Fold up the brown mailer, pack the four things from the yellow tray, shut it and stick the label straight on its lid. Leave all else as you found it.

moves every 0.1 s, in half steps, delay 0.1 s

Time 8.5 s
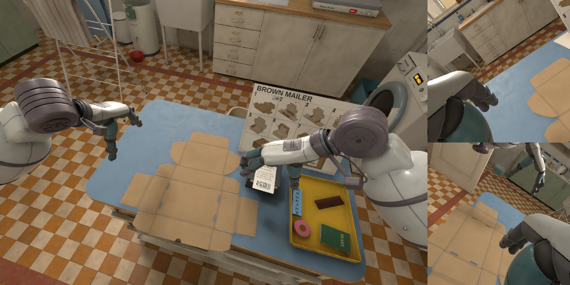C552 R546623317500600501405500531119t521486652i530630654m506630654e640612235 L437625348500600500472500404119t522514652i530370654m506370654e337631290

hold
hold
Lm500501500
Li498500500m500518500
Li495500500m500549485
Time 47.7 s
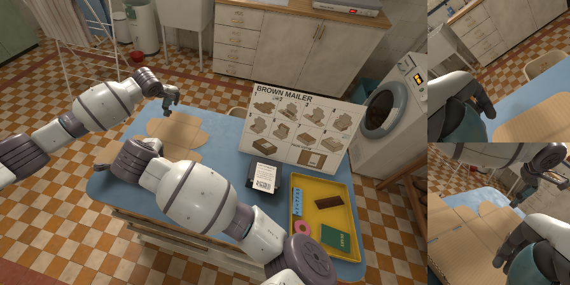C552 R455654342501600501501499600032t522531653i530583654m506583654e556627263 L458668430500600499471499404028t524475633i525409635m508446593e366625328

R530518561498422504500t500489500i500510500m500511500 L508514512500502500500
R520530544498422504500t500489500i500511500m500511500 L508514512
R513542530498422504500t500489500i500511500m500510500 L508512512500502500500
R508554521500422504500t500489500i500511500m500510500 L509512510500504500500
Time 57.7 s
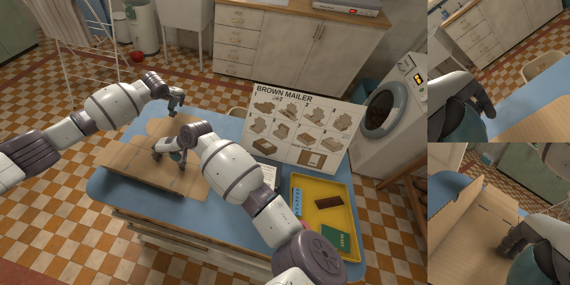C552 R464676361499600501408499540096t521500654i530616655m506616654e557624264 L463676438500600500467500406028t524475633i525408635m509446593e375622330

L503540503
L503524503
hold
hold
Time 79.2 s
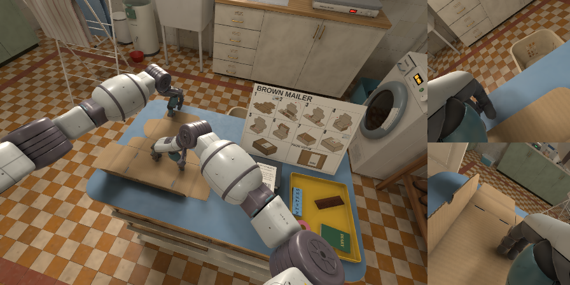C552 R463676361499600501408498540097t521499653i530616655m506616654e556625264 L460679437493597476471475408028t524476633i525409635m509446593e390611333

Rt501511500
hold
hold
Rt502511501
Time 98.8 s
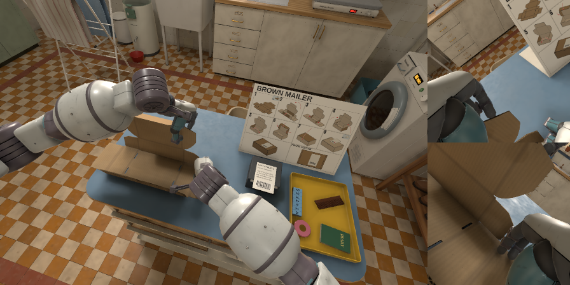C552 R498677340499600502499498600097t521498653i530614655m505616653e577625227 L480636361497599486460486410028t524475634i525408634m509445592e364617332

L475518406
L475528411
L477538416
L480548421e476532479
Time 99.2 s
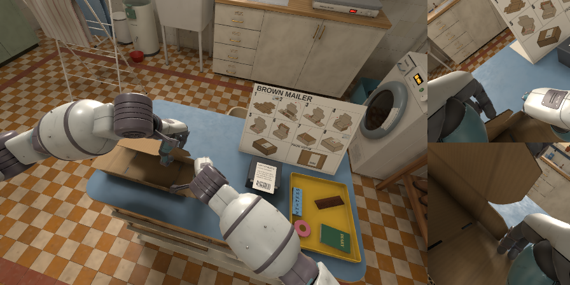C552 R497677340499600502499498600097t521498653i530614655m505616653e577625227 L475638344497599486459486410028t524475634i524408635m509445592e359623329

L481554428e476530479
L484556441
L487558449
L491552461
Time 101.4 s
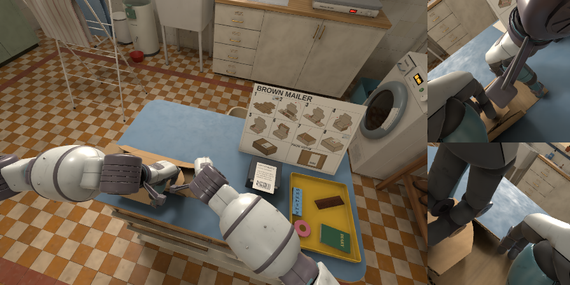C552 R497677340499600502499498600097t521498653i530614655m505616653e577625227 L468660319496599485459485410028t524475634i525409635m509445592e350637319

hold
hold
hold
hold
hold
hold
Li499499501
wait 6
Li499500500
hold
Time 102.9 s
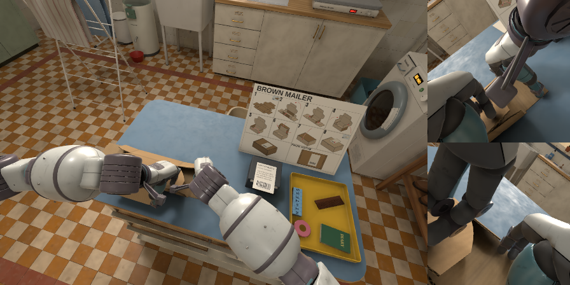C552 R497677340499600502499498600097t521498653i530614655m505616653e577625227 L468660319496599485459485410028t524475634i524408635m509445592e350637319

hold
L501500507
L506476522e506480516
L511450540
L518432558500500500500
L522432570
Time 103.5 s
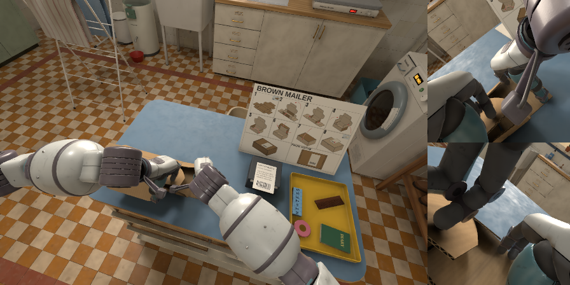C552 R497677340499600502499498600097t521498653i530614655m505616653e577625227 L468656321496599485459485410028t524475634i524408635m509445592e352634321

L525436583
L527446588i500501500e527454529
L525456587e524456526
L524462580e521462522
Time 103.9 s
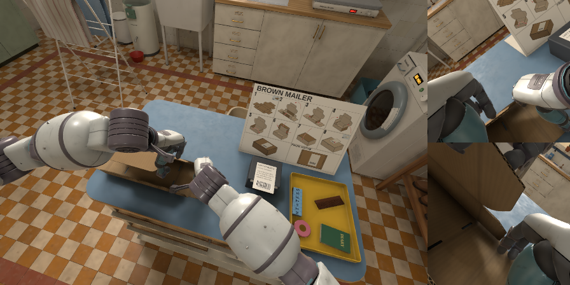C552 R497677340499600502499498600097t521498653i530614655m505616653e577625227 L473641338496599485459484410028t524475634i524408635m509445592e357625327

L520462565
L515458550
L509470530
hold
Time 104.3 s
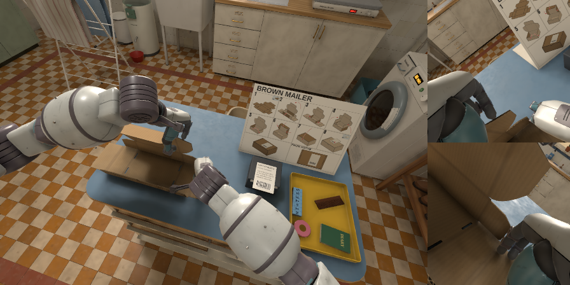C552 R497677340499600502499498600097t521498653i530614655m505616653e577625227 L477632351496599485460484410028t524475634i525409635m509445592e362618332

hold
hold
hold
hold
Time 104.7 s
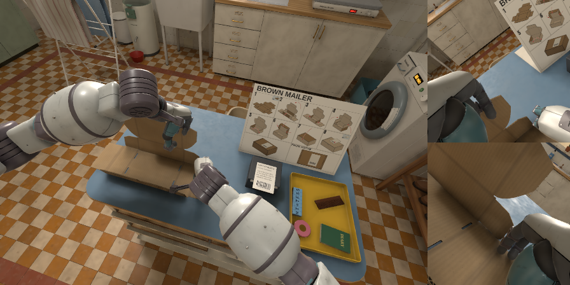C552 R497677340499600502499498600097t521498653i530614655m505616653e577625227 L478630352496599485459485410028t524475634i525409635m509445592e363617332

R508506501 L494498473
R514480502496498500500 L484494441e479486504
R517458505t500501500 L478496410e460456513
R514446504498498499500i500501500 L471500396e457444514
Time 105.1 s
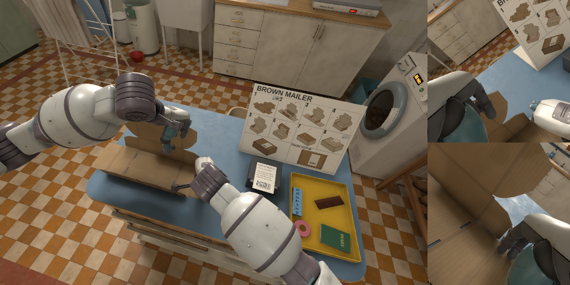C552 R499676340499600500498500600095t522500653i530615655m506616654e577624227 L476630347496599485459485410028t524475634i525409635m509445592e361617332

R504466500 L468510392e462448512
L479510432e477470508
Le492488503
L502504501
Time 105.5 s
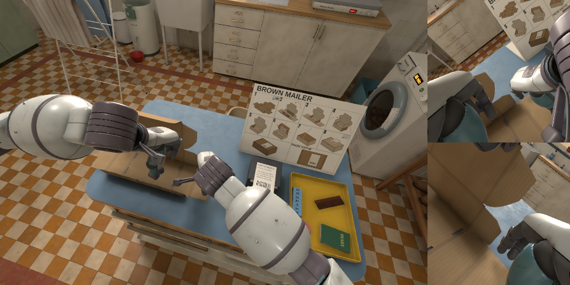C552 R501668340500600500498500600096t522500653i530616655m506616654e579620228 L471631328496599486459486410028t524475634i525409635m509445592e353607335

hold
L501502498
hold
R500498500 L500498504
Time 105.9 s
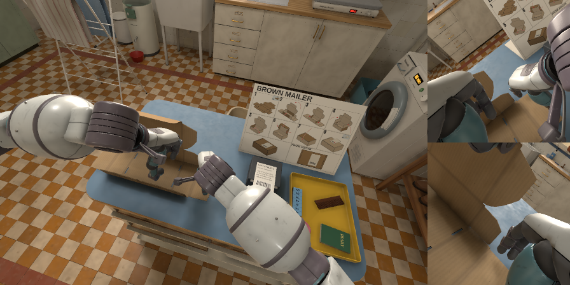C552 R501668341500600499498501600096t522500653i530616655m506616654e579620228 L471631328496599485459484410028t524475634i525409635m509445592e354607335

R500496500 L506494522
R499494497501498498500 L504492521
L493502475e495490502
L481510437e487474505
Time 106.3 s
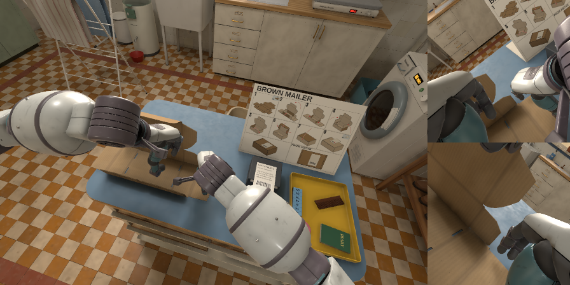C552 R501667340500600500497500600096t522500653i530616655m506616654e579620228 L471630330496599485460484410028t524475634i525409635m509445592e354606335

L485508448e489474506
R500500500 L494502480
hold
hold
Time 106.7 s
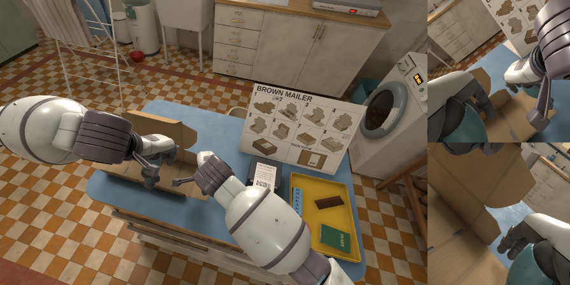C552 R500667340500600500497500600096t522500653i530616655m506616654e579620228 L469631322496599485459485410028t524476634i525409635m509445592e352602336

hold
hold
L499498497
L499498497
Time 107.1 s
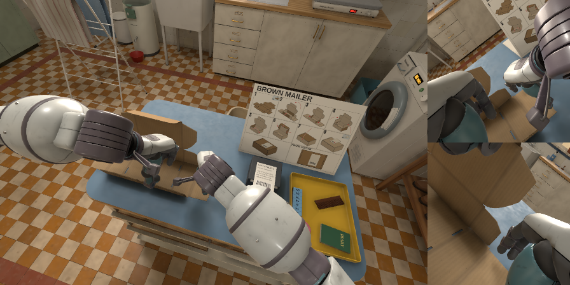C552 R501667340500600500497500600096t522500653i530616655m506616654e579620228 L469631322496599485460484410028t524475634i525409635m509445592e352602336

L499498497
hold
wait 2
Rt500499500i499501500m500499500
Rt500496500i497505500m500483497
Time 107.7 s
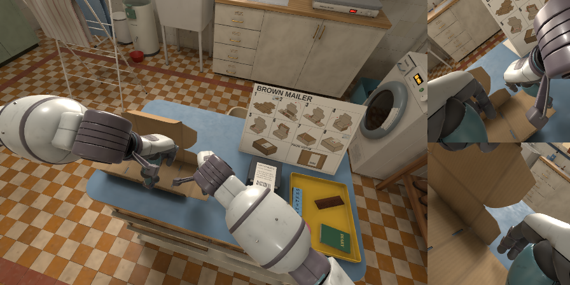C552 R501667340500600500497500600096t522500653i530616655m506616654e579620228 L468631321496599485460484410028t524475634i525409635m509445592e352602336

Rt500491500i495509500m501457479
Rt500489499i494506500m502445452
Rt500491498i495507498m502462447
Rm502484465
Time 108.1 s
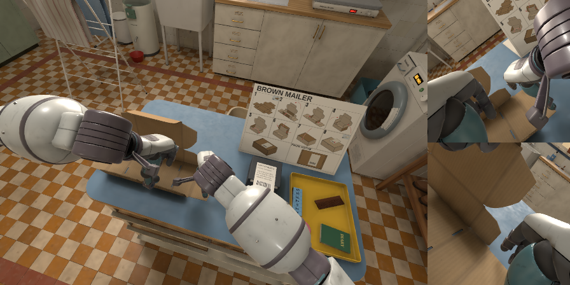C552 R501667340500600500497500600084t522489653i524625654m507562617e579620228 L468631321496599485460484410028t524475634i525409635m509445592e352602336

hold
Rt500499500m500499496
Rm500500498
hold
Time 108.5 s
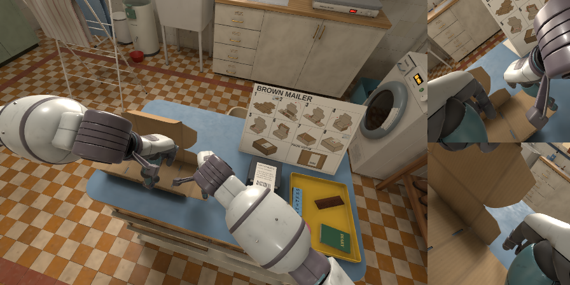C552 R501667340500600500497500600086t521486652i522629653m508554594e579620228 L468631321496599485460484410028t524476634i525409635m509445592e352602336

Rt500508502i499497501 L489504506503506499500
Rt500512502i499494502 L458516521503516497500
Rt500511501i500491502 L423528536505524493500
Rt500509500i500490501 L396534544507530490500e333506443
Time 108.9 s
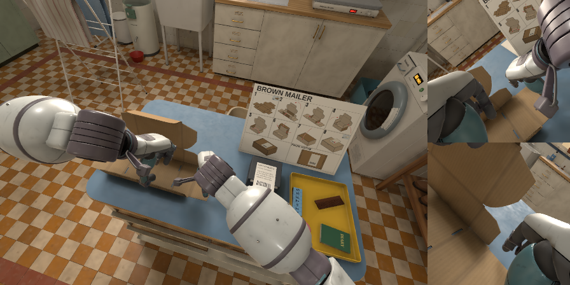C552 R501667340500600500497500600074t522495654i521625654m508554593e579620228 L464633324495599487453486413028t524475634i525409635m509445592e347602335

R496500500500500500500t500509500i500490500 L382534545507534488500e318496423
R498500499t500510500i500491500 L378534545507536488500e320488407
Rt500510499i500491499 L378534545507538490500e329480396
Rt500509495i500490497 L377536547507538490500e343468390
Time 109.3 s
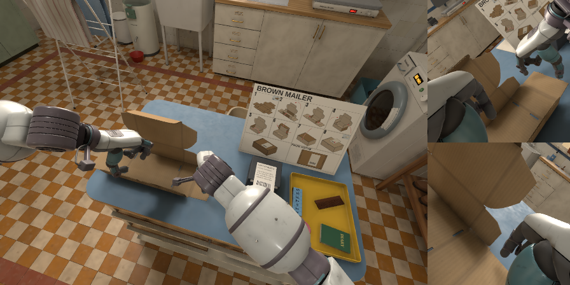C552 R500667340500600500497500600055t522507654i522611655m508554593e579620228 L440640334500600493432495426028t524476634i525409635m509445592e312602321

Rt501510489i500490492 L375536548507538488500
Rt502510484i502491487 L375538546507538488500
Rt501506488i502491484 L388532543507534490500
Rt501504491i501497492 L432518527503520493500
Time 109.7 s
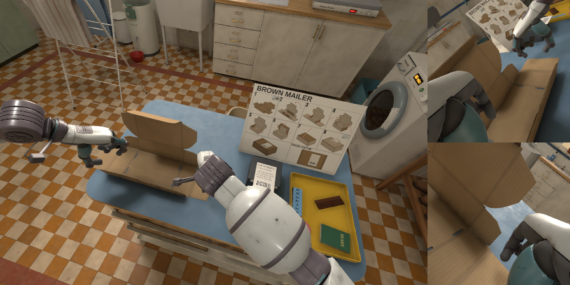C552 R500667340500600500497500600036t523520642i522598646m508554593e579620228 L419646342505600497417503445028t524475634i525409635m509445592e284595299

Rt501503495i501498497 L476506511
Rt500502497i500498498
Rt501501499
Ri500499498
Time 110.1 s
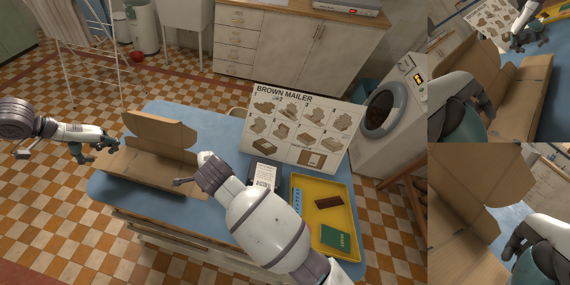C552 R501667340500600500497500600028t524525633i524592636m508554593e579620228 L411649346508600498412506452028t524476634i525409635m509445592e277592292

Rt499500500
Rt499500500 L500500500
R500498500
hold
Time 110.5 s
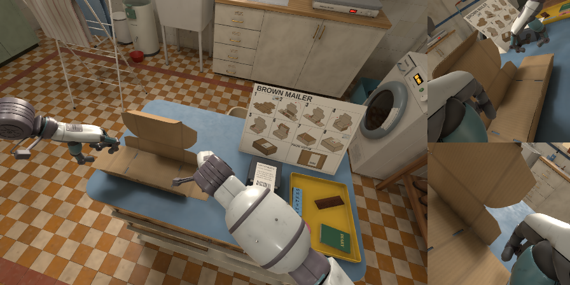C552 R500667340500600500497500600028t524525633i525592635m508554593e579620228 L410649346508600498412506452028t524476634i525409635m509445592e277592292

R500500500
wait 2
R500502500 L500502500
Re499494497 L500504500e500492500
R500504500e497488497 Le501486498
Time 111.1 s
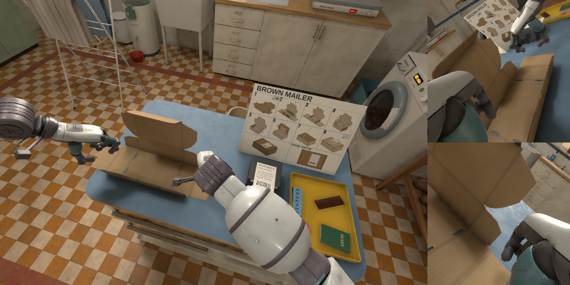C552 R500667340500600500497500600028t524525633i525592635m508554593e579620228 L411649346508600498412506452028t524476634i525409635m509445592e277592292

Re496482494 Le502480496
R499504497e492480492 L499506497e503480497
R498502499e491474490 Le504474495
R499504497e490470489 Le505470493
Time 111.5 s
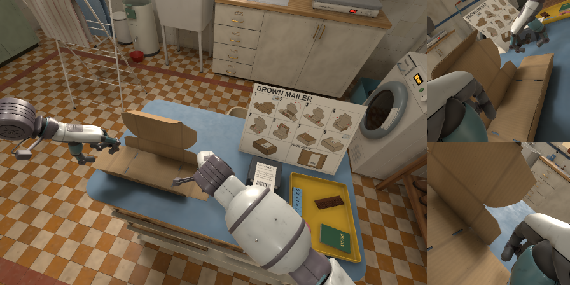C552 R500667340500600500497500600028t524525633i525592635m508554593e578616227 L411649345508600498412506452028t524476634i525409635m509445592e278589291

Re490466489 Le507468494
R499506497e488464488 Le507468494
Re487462490 Le509466493
Re485462489 Le510464491
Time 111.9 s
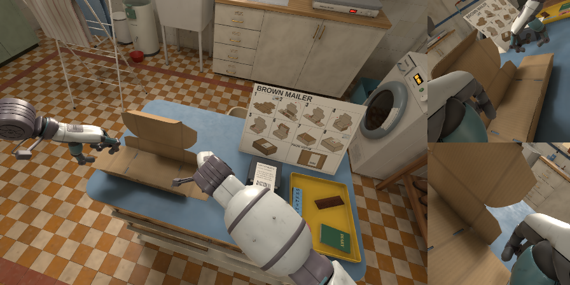C552 R500668340500600500497500600028t524525633i525592635m508554593e576610225 L411649346508600498412506452028t524476634i525409635m509445592e279582290

R499502497e483462488 Le510466491
Re483462488 Le510466491
R501500498e484466491 Le510470491
R500500500e486472492 L498500499e510474491
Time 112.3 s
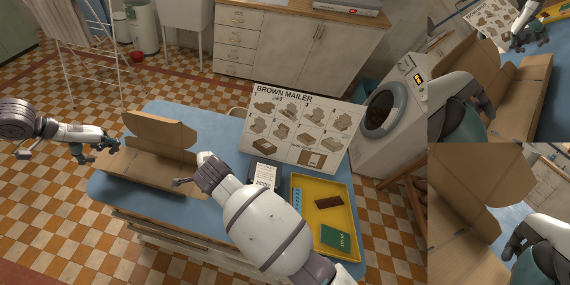C552 R500668340500600500497500600028t524525633i525592635m508554593e573601223 L411649346508600498412506452028t524476634i525409635m509445592e281575289

R500500500e488478493 L500498500e508480492
R501496503e492482494 Le507484494
R500496500e495488496 L500498500
R500498500
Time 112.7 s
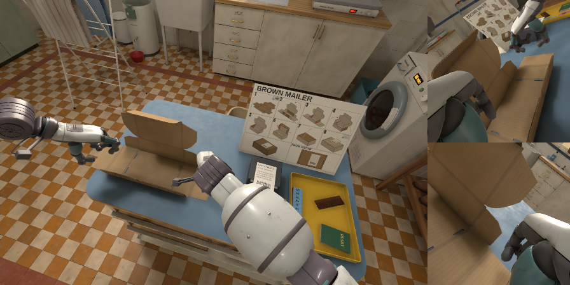C552 R500667340500600500497500600028t524525633i525592635m508554593e570596222 L410649346508600498412506452028t524476634i525409635m509445592e283570287

hold
hold
hold
hold
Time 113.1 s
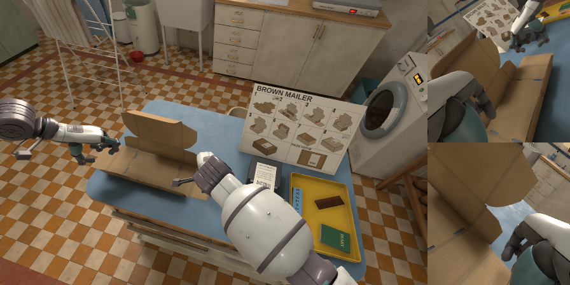C552 R500668340500600500497500600028t524525633i525592635m508554593e569596222 L410649345508600497412506452028t524476634i525409635m509445592e283570287

R508466512501486498500 L497474527503510499500
R515434526501472498500 L493450556505520498500
R524402541501462498500 L490424583506526496500
R527396542499456497500 L488424593506530496500
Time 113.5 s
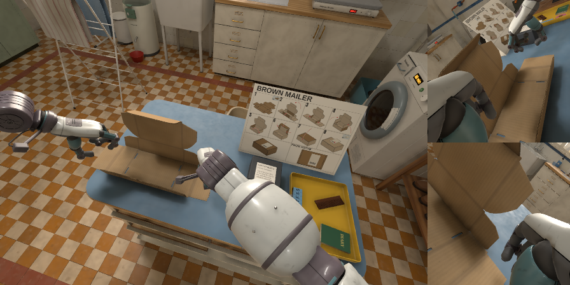C552 R502661342501600501487500599028t524525633i525592635m508554593e571592223 L410644351509600499409508458028t524476634i525409635m509445592e284568288

R529386548500452496500 L485432605506536496500
R529388549500450496500e511426540 L486450614509540495500
R533412554499444497500e502432546 L486486614509540495500
R537438560499438497500e488454554 L486514612508538497500
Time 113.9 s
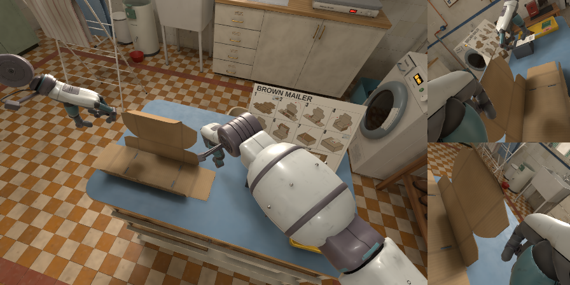C552 R507642350504600501460501592028t524525633i525592635m508554593e574578230 L408632369512599501403512479028t524476634i525409635m509445592e291567296

R538474562499436497500e471484562 L488528599508532497500
R537506562500436496500e459506569 L489530585508528497500
R534522558500442496500e452514571 L492522558506520501500
R531526550500446496500e448512569 L497510527
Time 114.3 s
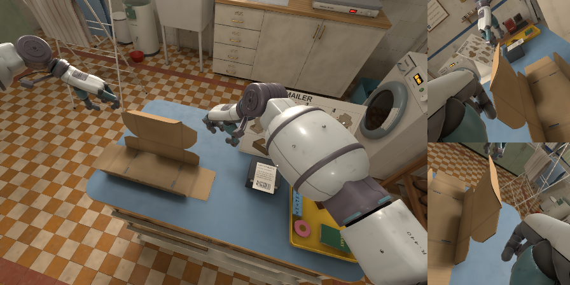C552 R514633362506600503425503566028t524525633i525592635m508554593e570573242 L405634391516599503401516505028t524476634i525409635m509445592e308573306

R520516535502462496500
R509504515501482498500
R502500501501496498500
hold
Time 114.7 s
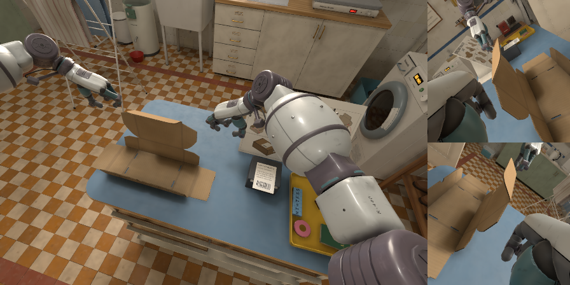C552 R519637371507600506408504538028t524525633i525592635m508554593e562575252 L405636396516599504402516511028t524476634i525409635m509445592e312574308

hold
hold
L499500502
R501500503 L498498504
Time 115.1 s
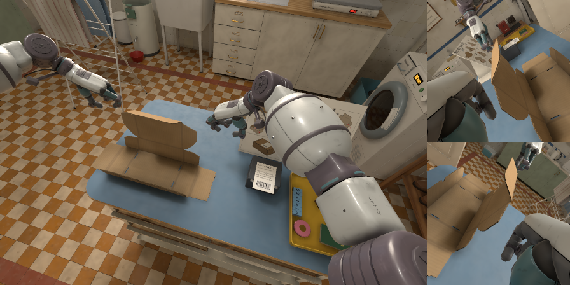C552 R520638371507600506408505538028t524525633i525592635m508554593e562575252 L405636396516599504402515511028t524476634i525409635m509445592e311574308

hold
hold
hold
B499500500
L500500500 B491504499
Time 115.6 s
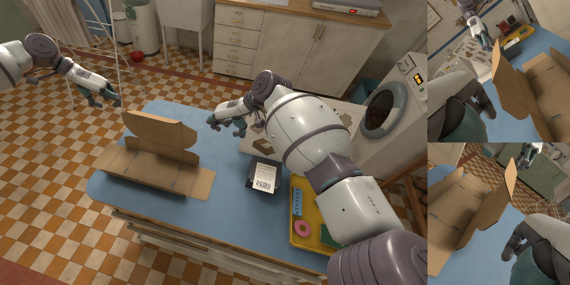C552 R520638371508600506408505538028t524525633i525592635m508554593e562575252 L405636397516599504402515511028t524476634i525409635m509445592e312574308

B477510497
L498498495501500498500 B462516495
L491490490 B451519494
B447521493
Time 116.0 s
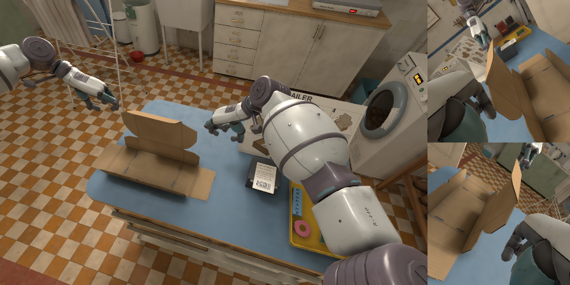C552 R517639365507600505408504539028t524525633i525592635m508554593e557575244 L402638391516599503402515512028t524476634i525409635m509445592e307574302

B450520494
B459517495
B473511496
B488505498
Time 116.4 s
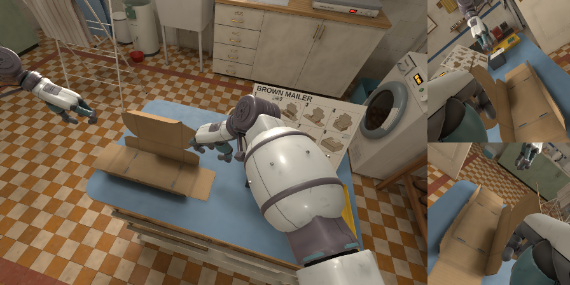C552 R506636344508599507409505540028t524525633i525592635m508554593e545575224 L391635373517598504402516514028t524476634i525409635m509445592e296574286

hold
hold
hold
hold
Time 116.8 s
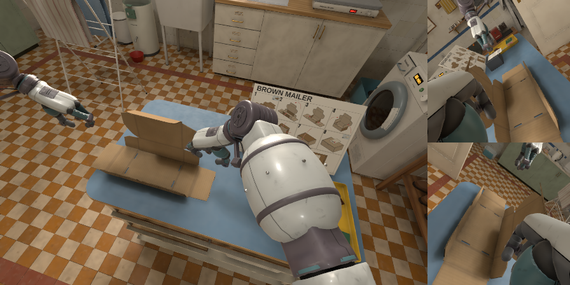C552 R504638341508600506409505541028t524525633i525592635m508554593e543575221 L390636370517599504402516514028t524476634i525409635m509445592e294574284

hold
hold
hold
hold
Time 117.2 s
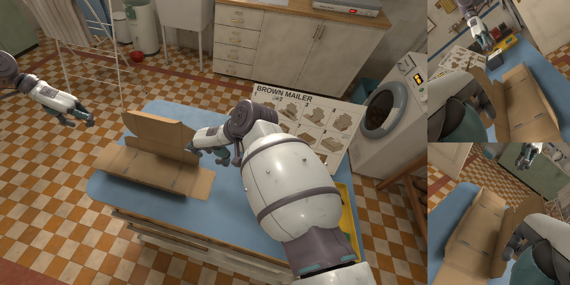C552 R504637341508600506409505541028t524525633i525592635m508554593e543575221 L389636370517599504402516514028t524476634i525409635m509445592e294574284

hold
hold
R496532498 L499532497
R495568496 L499568497
